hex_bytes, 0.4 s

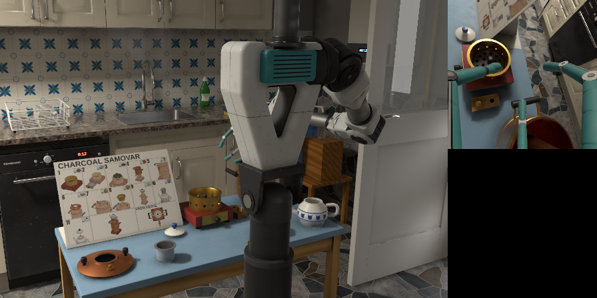R 21 459 1691, -71 70 10, 12 -3 99, 84, tips 0 -48 199, 42 24 200, -42 24 199. Base. Camera 698, 0 25 97, 100 -1 0

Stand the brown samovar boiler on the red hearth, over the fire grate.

79EA156227CC5279CB844800800800800800800800800800800800800
